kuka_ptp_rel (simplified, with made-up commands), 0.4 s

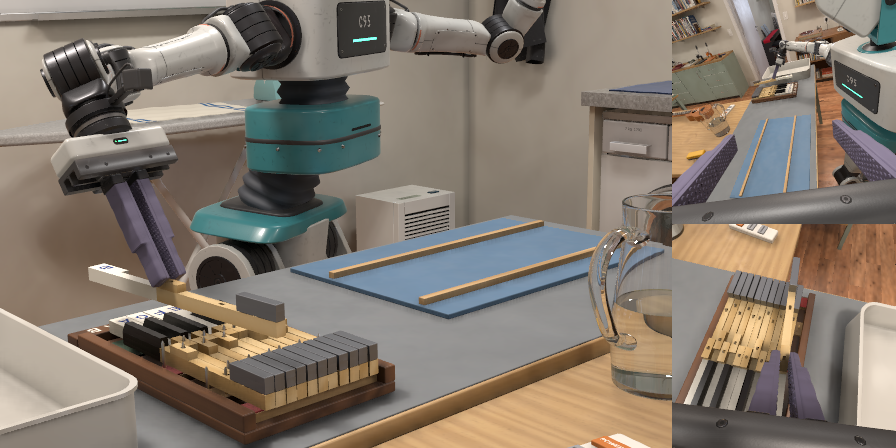R joints 125 107 -107 53 -86 70 -39, 299 -837 131, 55 -16 -82, -30 -95 -1, 12. L joints 73 51 -16 87 -43 106 -42, 382 221 466, -12 -92 -38, -97 18 -13, 128. Torso joints 312. Base. Camera 970 -1731 423, -45 87 -22, 89 45 -3

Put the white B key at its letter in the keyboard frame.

R: PTP_REL {A1 0.02, A2 -0.29, A3 -5.64, A4 -2.47, A5 2.73, A6 -5.60, A7 1.44}
R: GRIP(0.0)
